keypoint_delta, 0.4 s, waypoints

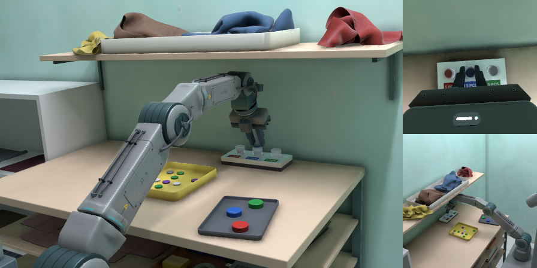R 149 382 1414, 25 87 42, 86 0 -51, 22. Base. Camera 451, -2 24 97, 100 6 0

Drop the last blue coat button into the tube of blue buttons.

R502505500503499499495499503 B500500500
